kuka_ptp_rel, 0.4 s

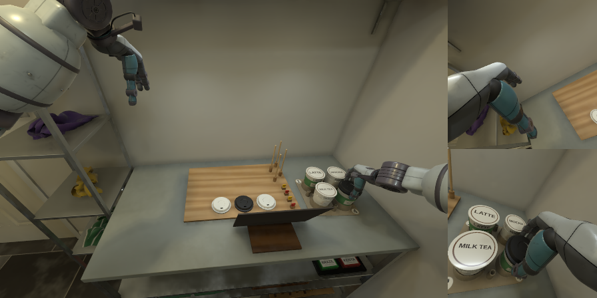R joints 104 84 -122 98 35 -38 81, 623 -657 130, 12 -3 -99, 86 -50 12, 84, tips 21 6 154, 34 110 154, 9 111 154. L joints 90 39 -46 100 56 -103 43, 742 197 561, 0 0 -100, -100 0 0, 119, tips 22 14 152, 30 -130 154, 6 -130 154. Torso joints 550. Base. Camera 139 -9 746, 81 -10 -58, -12 -99 0

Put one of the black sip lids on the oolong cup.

R: PTP_REL {A1 -0.05, A2 -0.14, A3 -0.02, A4 -0.28, A5 0.56, A6 0.25, A7 -0.32}
R: GRIP(82.8)
R: SET_thumb({thumb_x -0.2, thumb_y -5.2, thumb_z 0.1})
R: SET_index({index_x 0.2, index_y 3.5, index_z -0.2})
R: SET_middle({middle_x 0.0, middle_y 2.2, middle_z -0.5})
L: PTP_REL {A1 0.02, A2 -0.05, A3 -0.03, A4 -0.09, A5 -0.03, A6 0.02, A7 -0.03}
